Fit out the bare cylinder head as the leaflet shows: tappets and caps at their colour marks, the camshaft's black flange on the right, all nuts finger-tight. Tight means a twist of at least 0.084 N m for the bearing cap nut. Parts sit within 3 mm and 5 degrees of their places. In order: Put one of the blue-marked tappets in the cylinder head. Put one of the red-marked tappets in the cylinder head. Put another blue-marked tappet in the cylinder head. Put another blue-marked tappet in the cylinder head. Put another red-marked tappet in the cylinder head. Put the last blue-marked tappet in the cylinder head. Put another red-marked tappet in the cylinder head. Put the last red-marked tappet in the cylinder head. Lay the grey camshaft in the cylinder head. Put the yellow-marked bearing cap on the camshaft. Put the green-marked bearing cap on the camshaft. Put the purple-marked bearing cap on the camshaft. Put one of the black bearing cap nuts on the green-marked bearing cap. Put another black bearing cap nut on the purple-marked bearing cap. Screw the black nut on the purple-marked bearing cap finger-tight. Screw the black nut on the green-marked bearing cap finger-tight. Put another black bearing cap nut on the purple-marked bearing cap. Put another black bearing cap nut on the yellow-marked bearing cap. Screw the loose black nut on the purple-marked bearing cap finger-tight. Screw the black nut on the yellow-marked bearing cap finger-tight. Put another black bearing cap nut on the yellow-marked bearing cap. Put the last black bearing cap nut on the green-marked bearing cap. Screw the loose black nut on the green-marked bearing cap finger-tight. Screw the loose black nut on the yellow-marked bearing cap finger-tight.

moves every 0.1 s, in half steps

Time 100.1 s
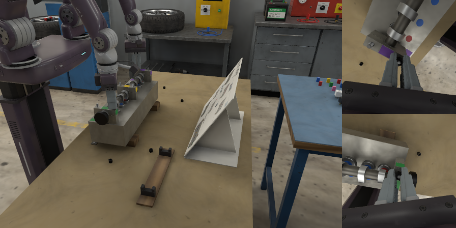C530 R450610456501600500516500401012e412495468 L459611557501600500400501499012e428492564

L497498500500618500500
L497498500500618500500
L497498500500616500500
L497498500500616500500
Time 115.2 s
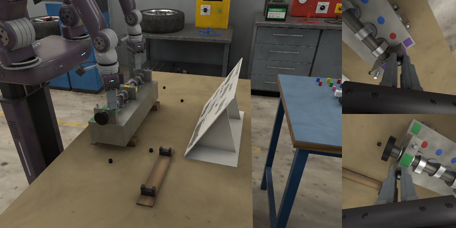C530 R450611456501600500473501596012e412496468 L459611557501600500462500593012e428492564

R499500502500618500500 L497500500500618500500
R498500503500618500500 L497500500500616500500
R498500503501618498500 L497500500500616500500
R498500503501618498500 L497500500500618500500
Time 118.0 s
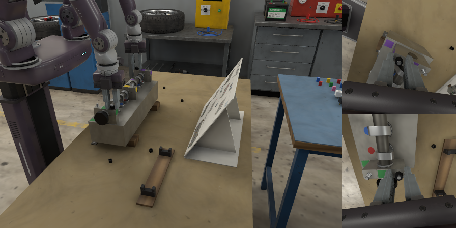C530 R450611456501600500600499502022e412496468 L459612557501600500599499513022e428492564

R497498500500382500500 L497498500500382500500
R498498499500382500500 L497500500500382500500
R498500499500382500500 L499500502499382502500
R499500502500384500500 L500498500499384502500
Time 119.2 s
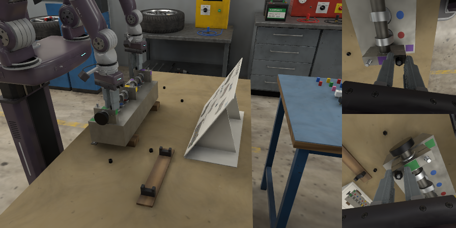C530 R450611456501600500412501548022e412496468 L459612557500600500407500538022e428492564

R497500500500382500500 L497500500501382498500
R497498500500384500500 L498498499498384499500
R500498500500384500500 L500498500498384499500
R500498500498390499500 L499498502500390500500
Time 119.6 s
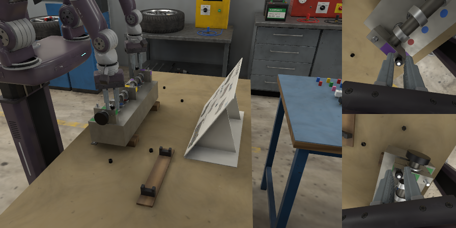C530 R450611456500600500403500474022e412496468 L459612556500600500407500464022e428492564

R497498500500430497500 L499500502500430500500
R497498500
R497498500500498500500 L497498500
hold
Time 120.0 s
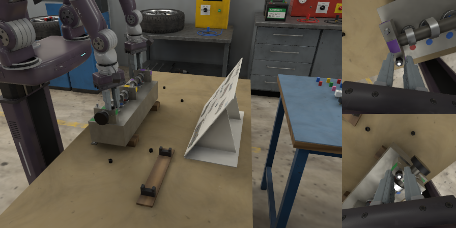C530 R450611456501600500422501437022e412496468 L459612557500600500430500429022e428492564

R499498502500500500500 L497498500500500500500
hold
hold
R497500500500500500478 L499498502500500500478
hold
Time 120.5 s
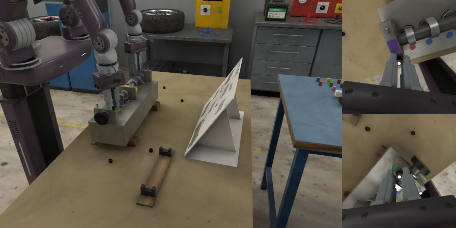C530 R450611456501600500422501437017e412496468 L459612557500600500430500429012e428492564

hold
hold
R499498502500508500500 L498500499500508500500
R499498502500548500500 L498500499500546500500
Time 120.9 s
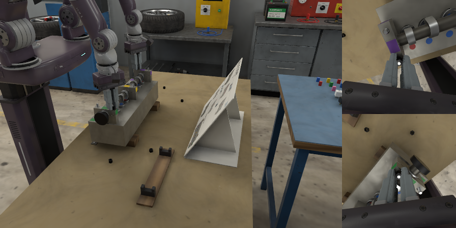C530 R450611456501600500418500442012e412496468 L459612557500600500426500433012e428492564

R499498502500592500500 L497500500500586500500
R499498502500614500500 L497500500500604500500
R499498502500618500500 L497500500500608500500
R499498502500618500500 L497500500500608500500
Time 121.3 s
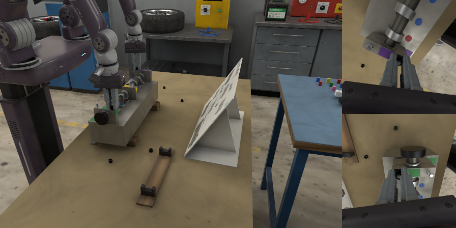C530 R450611456501600500402501521012e412496468 L459612557500600500400500503012e428492564

R499498502500618500500 L497500500500610500500
R499498502500618500500 L497500500500610500500
R497498500500618500500 L497500500500608500500
R497498500500618500500 L497500500500608500500
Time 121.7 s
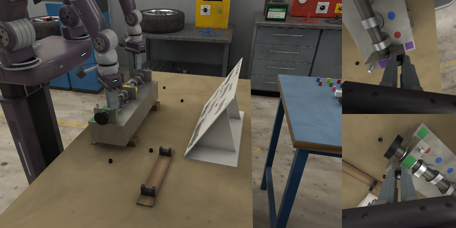C530 R450611456501600500454501589012e412496468 L459612557501600500433500575012e428492564

R497498500500616500500 L497500500500608500500
R496498502500616500500 L497500500500608500500
R496498502500618500500 L497500500500608500500
R498498503500618500500 L497500500500610500500
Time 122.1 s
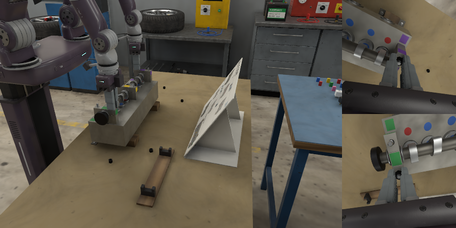C530 R450611456501600500538500593012e412496468 L459612557501600500508500600012e428492564

R498498503500618500500 L497500500500610500500
R498498503500618500500 L498500499500608500500
R498498503500616500500 L498500499500608500500
R498498503501616498500 L498500499500608500500
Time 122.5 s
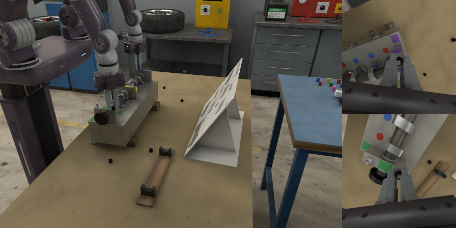C530 R450611456501600499595500531012e412496468 L459612557501600500578500563012e428492564

R498498503501618498500 L498500499500608500500
R499498504500618500500 L497500500500608500500
R499498504500616500500 L497500500500610500500
R499498504501616498500 L497500500500608500500
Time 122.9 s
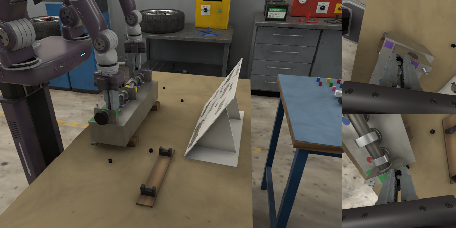C530 R450611456500600499590499456012e412496468 L459612557500600500600500497012e428492564

R499498504501618498500 L498500499500608500500
R499498504501618498500 L498500499500610500500
R500498503500610500500 L497500500500602500500
R500498503500568500500 L499500502500564500500
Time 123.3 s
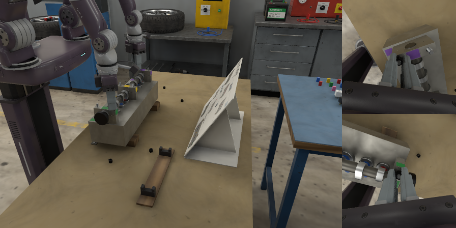C530 R450611456500600500520500402012e412496468 L459612556500600500565500424013e428492564

R500498503500524500500 L499500502500526500500
hold
hold
R500498503500500497510
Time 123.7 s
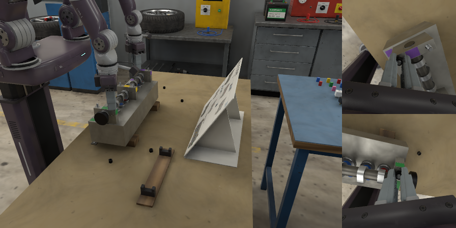C530 R450611456500600500515500401012e412496468 L459612556500600500561500421013e428492564

hold
hold
hold
R499500502500492500500
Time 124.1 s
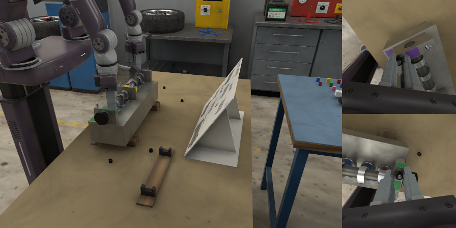C530 R450611456501600500516500401022e412496468 L459612556500600500561500421013e428492564

R497500500500452500500
R497498500500408500500
R499498502500386500500
R499498502500382500500
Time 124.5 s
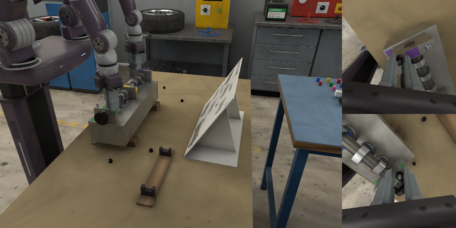C530 R450611456501600500574499432022e412496468 L459612556500600500561500421013e428492564

R500498500500382500500
R500498500500382500500
R499498502500382500500
R497498500500384500500
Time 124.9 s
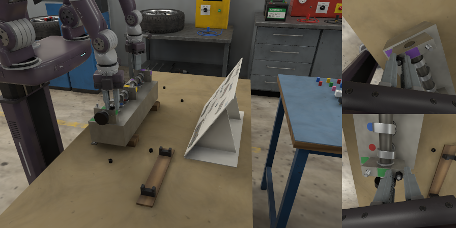C530 R450611456501600500599499513022e412496468 L459612556500600500561500421013e428492564

R497498500500384500500
R499498502500382500500
R499498502500382500500
R499498502500382500500
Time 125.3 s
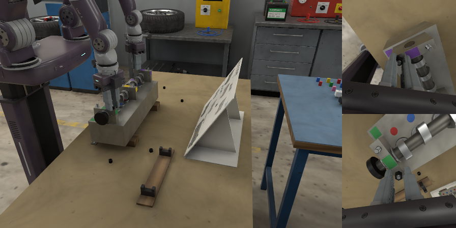C530 R450611456501600500554499584022e412496468 L459612556500600500561500421013e428492564

R497498500500382500500
R499498502500384500500
R499500502500384500500
R499500502498382499500
